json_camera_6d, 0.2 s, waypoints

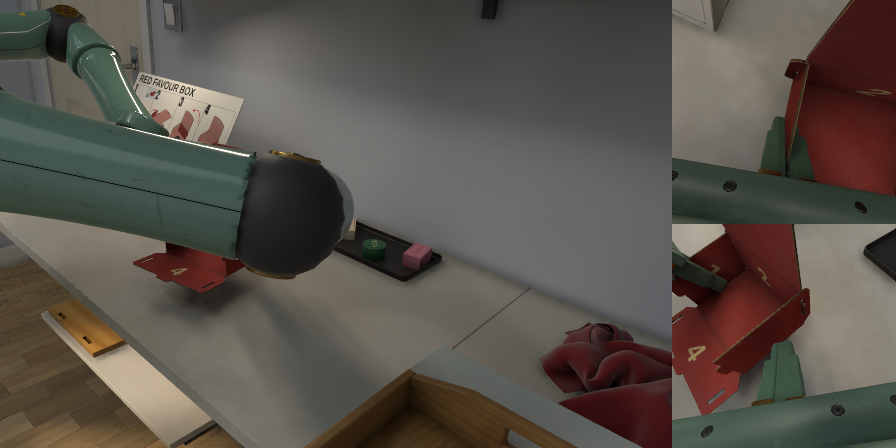R -120 36 867, -36 37 86, 89 -13 44, 0. L -266 20 956, 17 73 66, 84 24 -49, 1. Base. Camera 478, 6 -92 -39
{"right": {"position": [-0.120, 0.036, 0.867], "rotation": [-0.276, -0.920, 0.280, 0.890, -0.135, 0.436], "gripper": 0.000}, "left": {"position": [-0.266, 0.020, 0.956], "rotation": [0.516, -0.635, 0.576, 0.839, 0.240, -0.488], "gripper": 0.001}, "base": [0.000, 0.000, 0.000]}

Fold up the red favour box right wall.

{"right": {"position": [-0.116, 0.042, 0.858], "rotation": [-0.277, -0.919, 0.279, 0.889, -0.135, 0.437], "gripper": 0.000}, "left": {"position": [-0.266, 0.020, 0.957], "rotation": [0.514, -0.635, 0.577, 0.840, 0.239, -0.487], "gripper": 0.000}, "base": [0.000, 0.000, 0.000]}
